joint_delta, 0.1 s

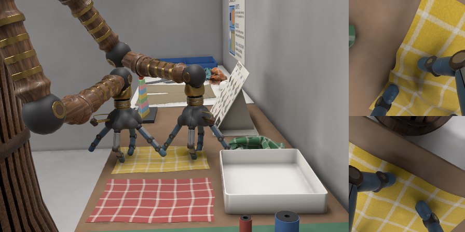R joints 24 14 -95 100 14 -98 -2, 328 148 17, 0 0 -100, 26 97 0, 52, tips 0 -38 177, 142 0 160, 0 34 176, -144 0 160. L joints 53 37 -98 92 37 -87 120, 586 162 17, 0 0 -100, -26 -97 0, 50, tips 0 36 177, 129 0 171, 0 -33 176, -129 0 171. Torso joints 538. Base. Camera 589 -1220 522, -6 97 -26, 100 5 -4

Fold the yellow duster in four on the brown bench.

R501500499500500501500475t500511496i492500506m500484494r508500506 L500500500500500500500502t500501501i505500496m500499501r495500497 B500500500
